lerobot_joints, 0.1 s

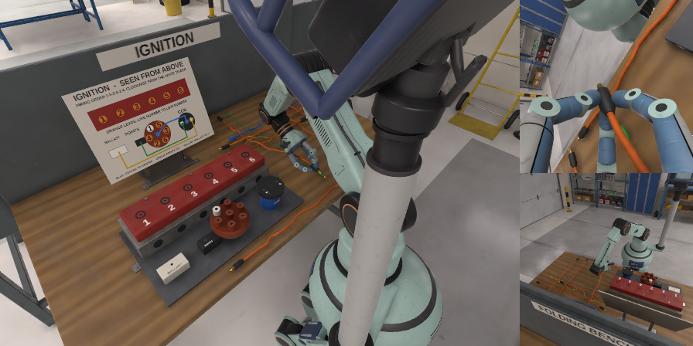R joints 31 49 88 -16 95 -14, 243 -254 922, -86 16 -48, 47 -11 -88, 12, tips 0 -15 146, 12 8 146, -10 7 146. Torso joints 275. Base. Camera -58 472 1621, 43 -58 -69, -80 -60 1
{"j1.pos": 31.0, "j2.pos": 49.2, "j3.pos": 87.7, "j4.pos": -15.6, "j5.pos": 94.7, "j6.pos": -13.8, "grip.pos": 8, "thumb_x.pos": 0.0, "thumb_y.pos": -15.1, "thumb_z.pos": 145.8, "index_x.pos": 11.7, "index_y.pos": 8.0, "index_z.pos": 146.2, "middle_x.pos": -10.0, "middle_y.pos": 6.7, "middle_z.pos": 145.7, "t1.pos": 275.4, "forward.pos": 0.0, "left.pos": 0.0, "turn_left.pos": 0.0}

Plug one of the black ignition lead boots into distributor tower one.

{"j1.pos": 34.2, "j2.pos": 43.0, "j3.pos": 88.4, "j4.pos": -15.4, "j5.pos": 97.1, "j6.pos": -13.8, "grip.pos": 0, "thumb_x.pos": 0.0, "thumb_y.pos": -1.1, "thumb_z.pos": 138.5, "index_x.pos": -5.4, "index_y.pos": -4.0, "index_z.pos": 135.2, "middle_x.pos": 7.4, "middle_y.pos": -3.0, "middle_z.pos": 134.6, "t1.pos": 275.4, "forward.pos": -0.1, "left.pos": 0.1, "turn_left.pos": 0.0}
